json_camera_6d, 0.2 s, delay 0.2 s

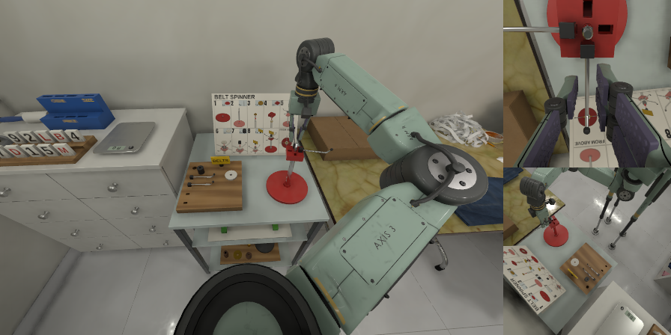R 160 -119 606, 0 67 74, -99 -9 8, 19. Base. Head -3 45. Camera 586, 0 -70 -71
{"arm": {"position": [0.160, -0.119, 0.606], "rotation": [-0.120, 0.733, -0.670, -0.993, -0.087, 0.082], "gripper": 0.019}, "base": [0.000, 0.000, 0.000], "head": [-0.050, 0.792]}

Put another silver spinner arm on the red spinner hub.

{"arm": {"position": [0.119, -0.123, 0.591], "rotation": [-0.199, 0.723, -0.661, -0.980, -0.145, 0.137], "gripper": 0.019}, "base": [0.000, 0.000, 0.000], "head": [-0.049, 0.792]}
